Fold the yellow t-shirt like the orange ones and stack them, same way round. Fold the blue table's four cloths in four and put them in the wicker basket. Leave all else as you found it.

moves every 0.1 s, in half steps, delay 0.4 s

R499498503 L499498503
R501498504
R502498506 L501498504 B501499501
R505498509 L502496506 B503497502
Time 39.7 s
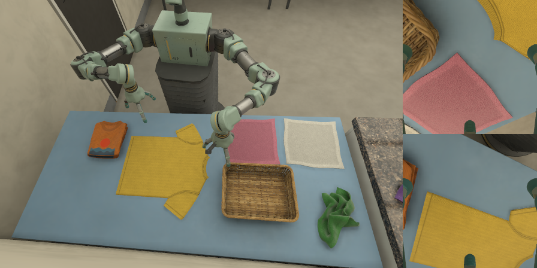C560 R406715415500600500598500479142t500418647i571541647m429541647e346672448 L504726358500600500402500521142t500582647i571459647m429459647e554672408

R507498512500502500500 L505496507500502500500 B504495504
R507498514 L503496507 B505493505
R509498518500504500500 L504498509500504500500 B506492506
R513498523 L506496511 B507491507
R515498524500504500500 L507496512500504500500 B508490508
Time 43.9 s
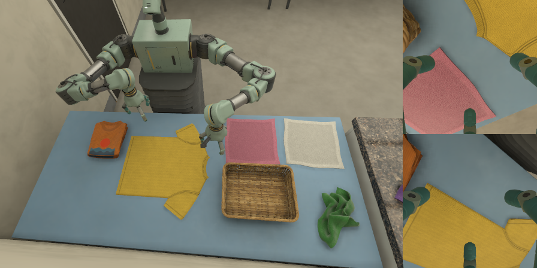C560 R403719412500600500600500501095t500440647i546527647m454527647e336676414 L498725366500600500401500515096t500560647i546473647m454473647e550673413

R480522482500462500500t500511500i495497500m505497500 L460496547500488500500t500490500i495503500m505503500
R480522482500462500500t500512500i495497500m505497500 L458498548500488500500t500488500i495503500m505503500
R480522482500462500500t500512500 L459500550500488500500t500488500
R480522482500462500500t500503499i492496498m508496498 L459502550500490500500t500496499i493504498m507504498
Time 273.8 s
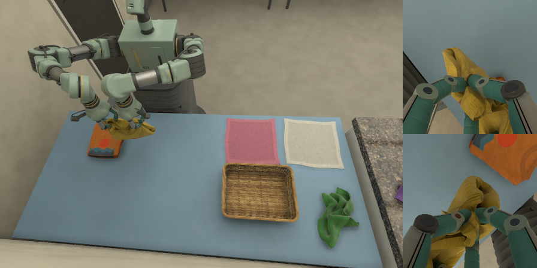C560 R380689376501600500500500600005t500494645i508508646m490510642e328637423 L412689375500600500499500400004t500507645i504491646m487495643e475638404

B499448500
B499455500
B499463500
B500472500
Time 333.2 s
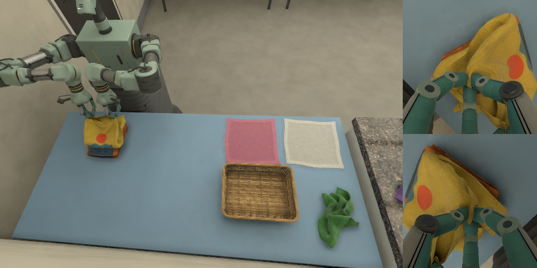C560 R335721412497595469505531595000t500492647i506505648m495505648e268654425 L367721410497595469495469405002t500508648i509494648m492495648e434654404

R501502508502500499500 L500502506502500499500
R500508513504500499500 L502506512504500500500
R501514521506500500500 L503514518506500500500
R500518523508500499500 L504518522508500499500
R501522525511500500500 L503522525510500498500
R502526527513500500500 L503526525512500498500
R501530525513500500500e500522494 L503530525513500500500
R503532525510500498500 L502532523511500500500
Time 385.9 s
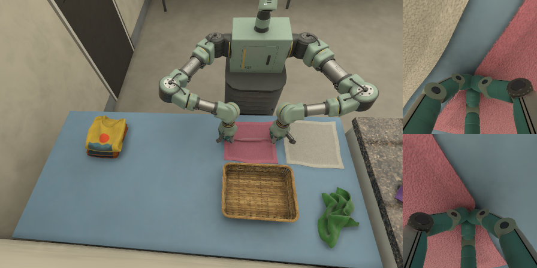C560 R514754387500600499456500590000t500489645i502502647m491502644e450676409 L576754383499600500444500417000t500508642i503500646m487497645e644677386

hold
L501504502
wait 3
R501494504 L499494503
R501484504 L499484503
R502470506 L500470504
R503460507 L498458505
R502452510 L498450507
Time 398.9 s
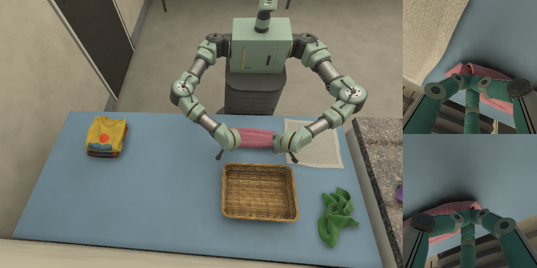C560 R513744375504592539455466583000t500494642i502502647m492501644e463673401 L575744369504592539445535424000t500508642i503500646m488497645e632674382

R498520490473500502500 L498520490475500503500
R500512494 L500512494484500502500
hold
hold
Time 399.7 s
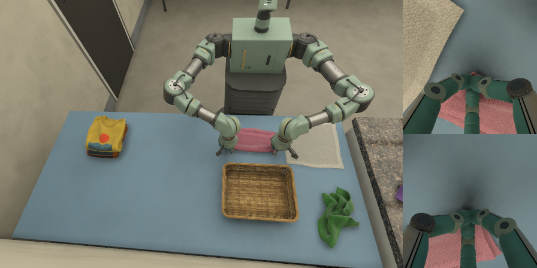C560 R513751371501600508456494589000t500494642i503502647m492501644e456675405 L574751365501600507444506417000t500508642i504500646m488497645e639676384

Rt500503497i487491485m513495490 Lt500496497i486506486m518506488
Rt500486504i511506498m492507501 Lt500513503i510492498m497494499
Rt500479505i520511500m484512503 Lt500519505i519487501m488490502
R501496502498500501500t500479505i523512502m482514504 Lt500521505i520485501m486489502
Rt500489502i515508502m488509503 Lt500511502
Rt500497500i506503501m495503501 L500496500t500503501i506496501m496497501
R500494500498502501500m499500500 L500494500497498499500t500499500i501500501
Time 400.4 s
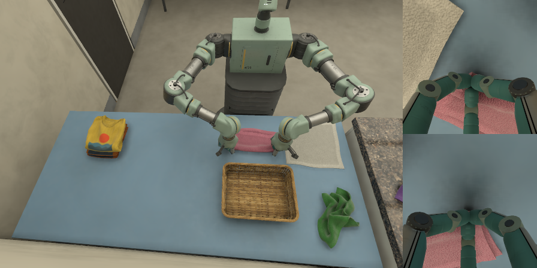C560 R513751371501600507456494589003t500488643i506504644m491503643e456675405 L574751365501600507444506417007t500513643i508498644m488495644e639676384

R498484501496502500500 L500484500496498500500
R499472503492500501500 L501472502492500501500
R499460503492500501500 L501460504492500501500i499501500
R501452504492500501500 L501452504492500501500
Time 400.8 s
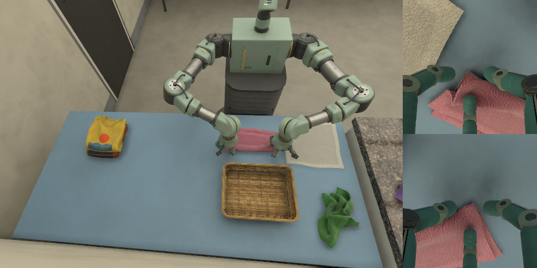C560 R513750371501600507456494589039t500473647i524514646m476514647e456674405 L574751365501600507444506417041t500528647i525485646m476486647e639676384

R501452502492500501500 L499452503494500500500
R501456502 L499456503494500500500
R501470502 L499470503
L501482502
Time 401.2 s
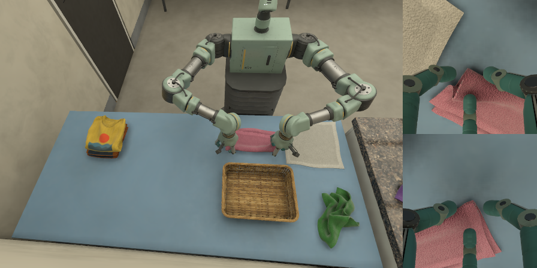C560 R512747371500600503456497590038t500473646i524514647m476514647e455672406 L574747365500600503444503417039t500527647i524486647m476486647e640674385

hold
hold
hold
R500494500499498498500 L501494508500496500500
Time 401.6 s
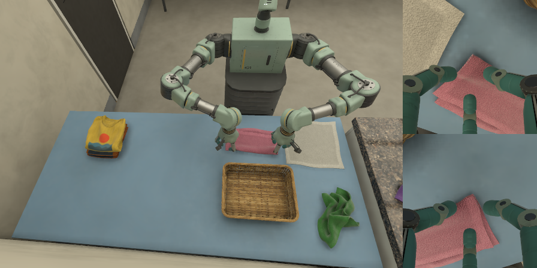C560 R513740371500600500456500590038t500473646i524514647m476514647e454668407 L574740365500600500444500417038t500527647i523487647m476486647e640669385

R501490497499494498500 L500490513500494500500
R500486496499490498500 L501486519498490501500
R502484495499488498500 L500484522499488503500
R504482492500486500500 L499482526499486503500
R504482492499484498500 L498482529501484502500
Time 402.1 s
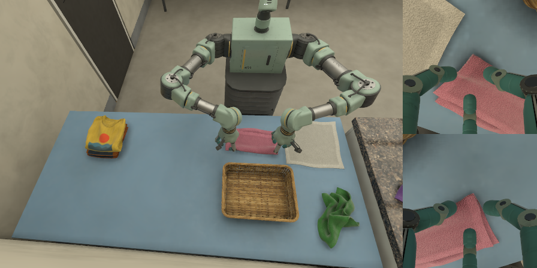C560 R513740371500600500456500590038t500473646i524514647m476514647e454668407 L574740365500600500445500416038t500527647i523487647m476486647e640669385

R505480490499482498500 L496480529501484502500
R505480492499482498500 L495480532501482502500
R507478491499480498500 L494480534501480502500
R509478490499480498500 L493480537499478503500
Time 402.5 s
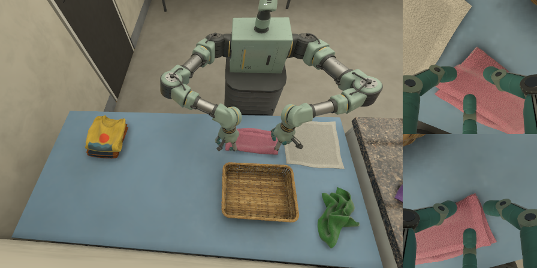C560 R513738369501600500450501586038t500473646i524514647m476514647e454667407 L574738368499600500451499413038t500527647i523487647m476486647e642668386

R511480489501478497500 L493480537499478503500
R512480491501476497500 L491480538499478503500
R512480493501474497500 L491480540501476502500e498492501
R515480494499472498500 L488480543501472502500
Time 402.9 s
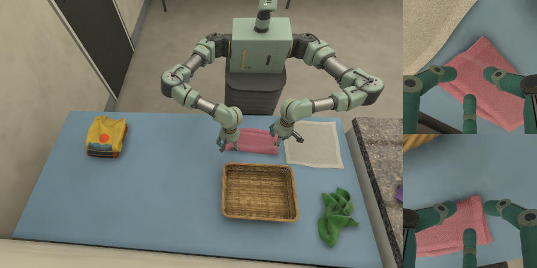C560 R514735368502600500442501582038t500473646i524514647m476514647e455665407 L574735373498600500458499409038t500527647i523487647m476486647e643667387

R518480496499470498500 L487480545501468502500
R519482495499466498500 L484482549501466502500
R521482494500464500500 L482482549498464501500
R524482495502464499500 L480482548498464501500
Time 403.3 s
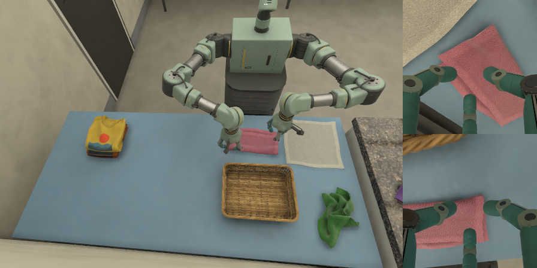C560 R516732366503600501431502572038t500473646i524514647m476514647e457663406 L572732379497600499472498404038t500527647i523487647m476486647e643667387

R528482494502464499500 L478482549498464501500
R528484494501464497500 L475484548501464502500
R529486493499462498500 L472486545501464502500
R530488495499462498500 L470490539501462502500
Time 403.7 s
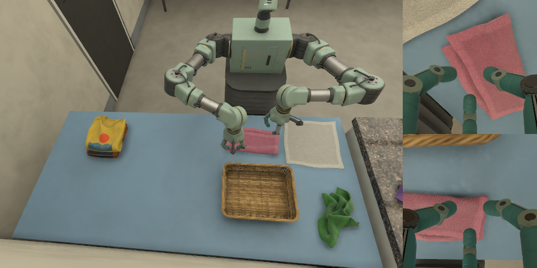C560 R519730364504600501419502558038t500473646i524514647m476514647e460661405 L570730386497600498490498400038t500527647i523487647m476486647e642666387

R532490494500462500500 L470492533500462500500
R533494496500460500500 L467494527498460501500
R533496498502456499500 L468496523498456501500
R535498502501452497500 L465496520499452503500
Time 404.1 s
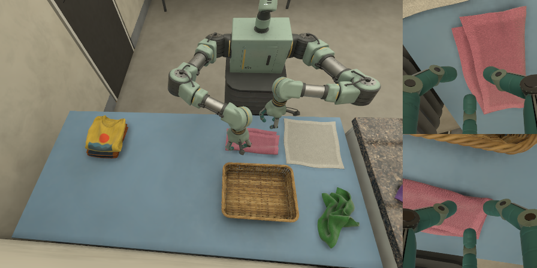C560 R523728363504600503410502543038t500473646i524514647m476514647e464660403 L566728392496600497508497400038t500527647i523487647m476486647e638665385

R536498506501450497500 L464498518499450503500
R536498510502452499500 L463498516498450501500
R537498514502454499500 L465498515498452501500
R538498516502456499500 L467498515498454501500
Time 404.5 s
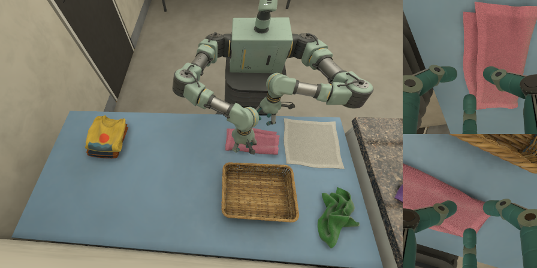C560 R528727362504600504402503519038t500473646i524514647m476514647e469658401 L561727397497600495533497406038t500527647i523487647m476486647e631666383

R536496516502458499500 L466498513498458501500
R536496516502460499500 L468498512498462501500
R532496516502464499500 L470498511498464501500
R529498515502468499500 L474498510498468501500
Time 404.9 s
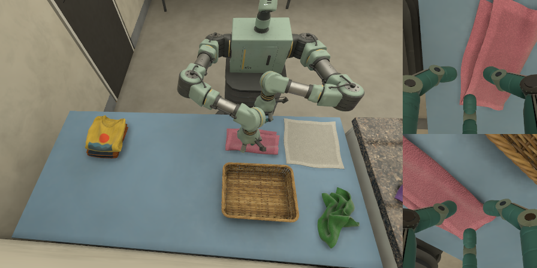C560 R534727363503600506400503493038t500473646i524514647m476514647e474658399 L555727400498600494557496418038t500527647i523487647m476486647e623668381

R526498514502472499500 L476498509498472501500
R524498512502476499500 L479498508498476501500
L485498506498484501500
R508498505499490498500
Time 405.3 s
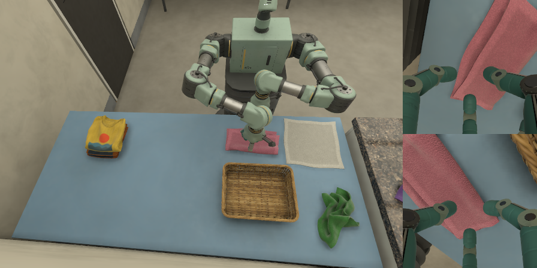C560 R540727366502600508404504471038t500473646i524514647m476514647e479657398 L550727401499600492573496432038t500527647i523487647m476486647e616669381

hold
hold
R501498504500500500500
hold
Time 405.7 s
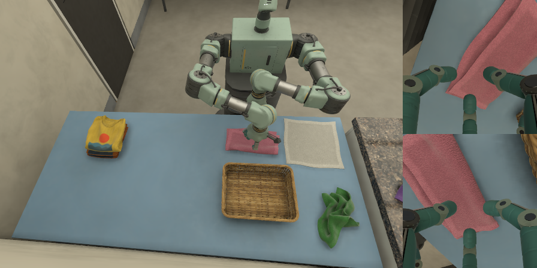C560 R543727367501600509409504459038t500473646i524514647m476514647e483657397 L547727402500600492581495442038t500527647i523487647m476486647e611670380

R501502502 L501500502
R499512498500502500500 L501508502
R498524494 L502516499
R499534492500504500500 L502524499500502500500
R498540490 L501528497
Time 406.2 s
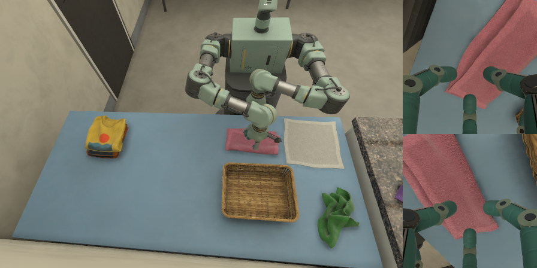C560 R543727367501600509409505458038t500473646i524514647m476514647e483657397 L547727402500600491582495442038t500527647i523487647m476486647e611670380

R498544490500504500500 L502532499500504500500
R498546490498504501500 L503534497500504500500
R499548492 L503536497501504502500
R499550492498504501500 L503536497501504502500
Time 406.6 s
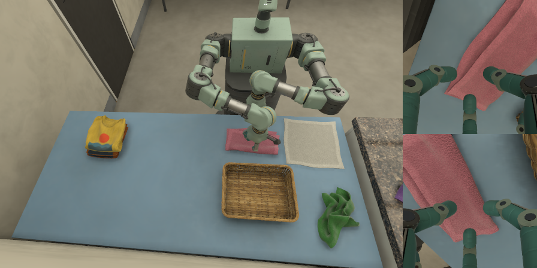C560 R543730366501600509409505459038t500473646i524514647m476514647e483659397 L547729402500600491581495442038t500527647i523487647m476486647e611671380

R498550494500504500500 L501536497500504500500
R499550496500506500500 L501536497500504500500
R498550501 L499536498
R500548504 L499534498
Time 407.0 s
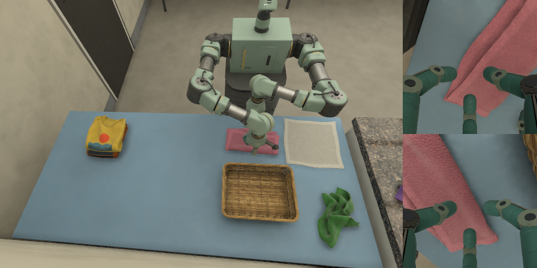C560 R543737364501600509408505461038t500473646i524514647m476514647e484664395 L547735401499600492580496440038t500527647i523487647m476486647e612675380

R500542506 L501530497
R500532506 L501524497
R501518508 L501516497
R502508510 L499508498
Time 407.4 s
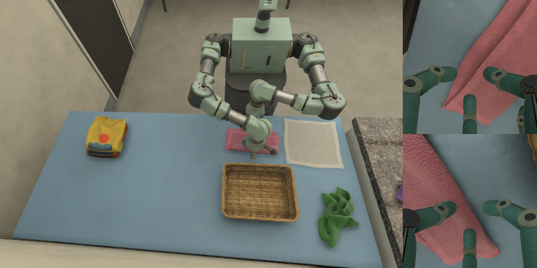C560 R543746363501600509407505463038t500473646i524514647m476514647e484669394 L547741400499600492579496439038t500527647i523487647m476486647e612680380

R501500515 L500504500
R500498517 L500502500
R501498519 L500502500
R501498519
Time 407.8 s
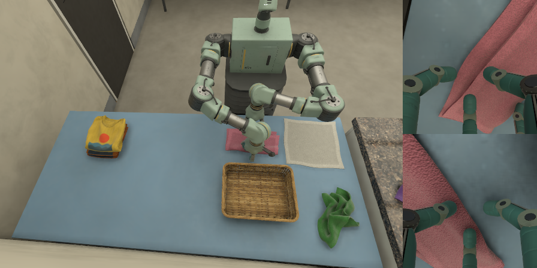C560 R543752364501600509407505464038t500473646i524514647m476514647e484674394 L547745399499600492579496439038t500527647i523487647m476486647e613683380

R503498520
R503498518 L501500502
R503498518
R501498515
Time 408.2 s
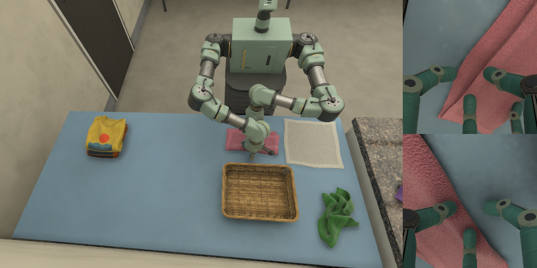C560 R543753366502600509407505464038t500473646i524514647m476513647e483674394 L547746399499600492579496439038t500527647i523487647m476486647e613684380

hold
hold
hold
hold
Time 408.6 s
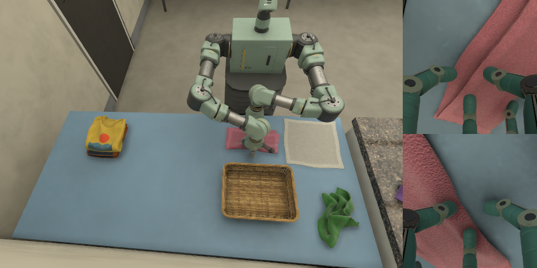C560 R543753368502600509407505464038t500473646i524514647m476513647e482674394 L547747399499600492579496439038t500527647i523487647m476486647e613684380

L499502498498502501500
L500508494
R498498501500498500500 L501516491
L501520491
L500520494
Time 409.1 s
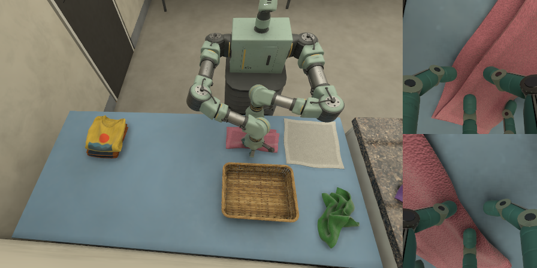C560 R543753369502600509407505464038t500473646i524514647m476513647e482673394 L547747399499600492579496439038t500527647i523487647m476486647e613684380

R500498500 L499518496
L499516498
L500512500
L500508500
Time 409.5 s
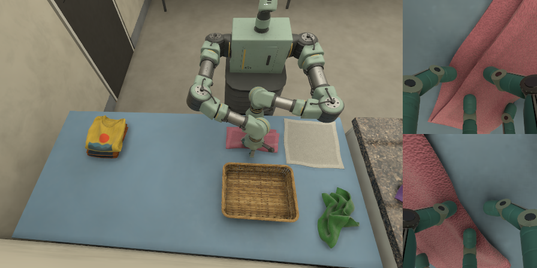C560 R543753369502600509407505463038t500473646i524514647m476513647e482673394 L547750397498600491578496438038t500527647i523487647m476486647e614685380

hold
hold
hold
hold
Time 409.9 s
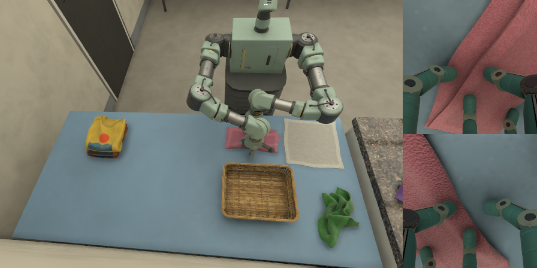C560 R543753369501600509407505463038t500473646i524514647m476513647e482673394 L547752397498600491578496438038t500527647i523487647m476486647e614687380

R501502502 L501500502
R501504502 L501504502
R501508502 L501506502
R499508503 L501506502
R499510503 L501506502m500501499
R498506501
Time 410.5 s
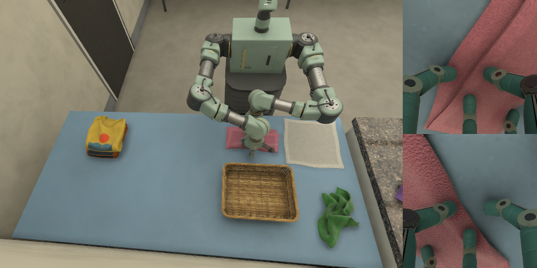C560 R543753369501600509407505463038t500473646i524514647m476513647e482674394 L547753397498600491578496438038t500527647i523487647m477486647e614688380

Rm500500501 Lt500499500
hold
Rt500500501
R501506502499500503500 Li501499501m501500501
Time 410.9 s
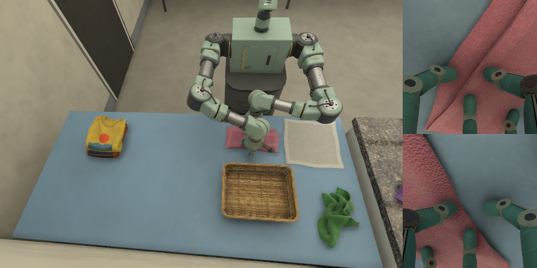C560 R543754369502600509407505463038t500473646i524514647m477513646e482674394 L547753397498600491578496438037t500527647i523487646m477487646e614688380

Rm500501500
Li502499501
hold
R498506501t500499501
Rt500505500i495497500m504498500 Lt500495500i497502501m505502500
L500502500i496502500
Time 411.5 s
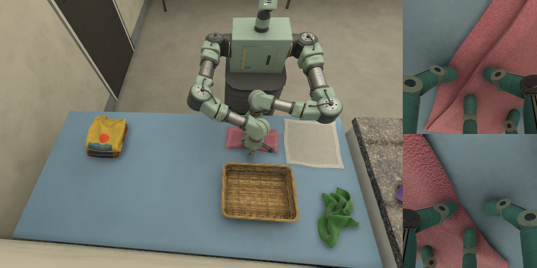C560 R543754369501600509407504463037t500474647i524514647m477513647e483674394 L547753397498600491578496438037t500527647i523487646m477487646e614688380

R499504503t500506500 Lt500495500m505503500
Rt500505500i495497500m504498500 Lt500495500i496502500m505503500
Rt500505500i495497500 L501504502t500495500m505503500
Rt500505500i495497500m504498500 Lt500495500i497502501m505503500
Rt500505500i495497500m504498500 Lt500495500i497502501m505503500
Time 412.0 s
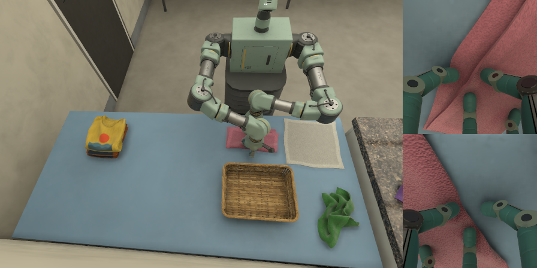C560 R543754369501600509407504463030t500477647i520512647m479512646e483674394 L547753397498600491578496438030t500523647i520489646m480488647e614688380

Rt500505500i495497500m504498500 L501502502t500495500i496502500m505503500
Rt500500499i495497500m504498500 Lt500495500i495503500m505503500
R498504501t500499500i495497500m504497500 L501504502t500494500i495503500m506503500
Ri495497500m504497500 Lt500494499m506503499
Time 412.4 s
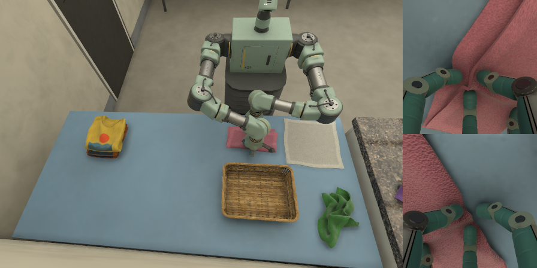C560 R543753369501600509407504463021t500482647i515509647m482511646e483674394 L547753397498600491578496438021t500518647i516490647m484491647e614688380

Ri494497499m501500500 Lt500498499i495503500m502501499
Ri494497499 L501504504i494503499
Ri494497499 Li493503499
Ri494497499 Lt500493497i491505495m510505495
